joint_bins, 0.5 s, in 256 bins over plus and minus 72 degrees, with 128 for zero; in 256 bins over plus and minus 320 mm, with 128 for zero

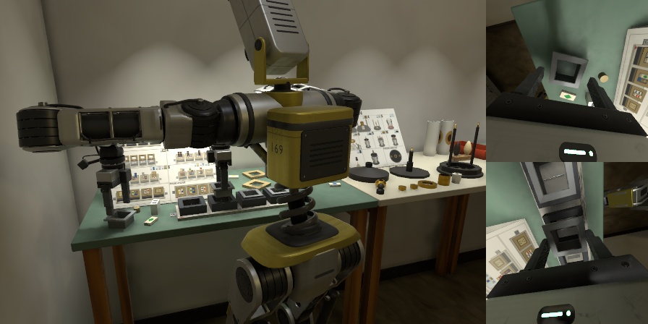R joints 101 1 -105 109 -84 73 -152, 291 62 93, 0 0 -100, -98 22 0, 69. L joints 113 84 -127 117 86 -77 -94, 343 384 65, 0 0 -100, 80 -59 0, 84. Torso joints 421. Base. Camera -609 461 429, 85 -45 -26, -48 -88 -2

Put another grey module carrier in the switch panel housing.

126 128 126 126 126 126 127 134 128 128 128 128 128 128 128 195 128 128 128 128
